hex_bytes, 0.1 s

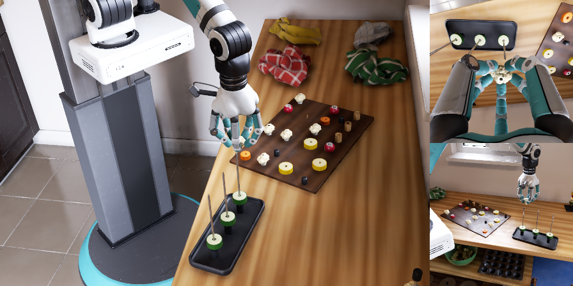R -7 728 1000, 0 100 0, 97 0 23, 29, tips 0 -23 146, 21 -7 146, 13 18 147, -14 18 147, -22 -7 147. Base. Camera 1797, -5 59 81, 100 8 0

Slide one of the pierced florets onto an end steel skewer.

7147397B37F8811821E8F800800800800800800800800800800800800800800800800800800
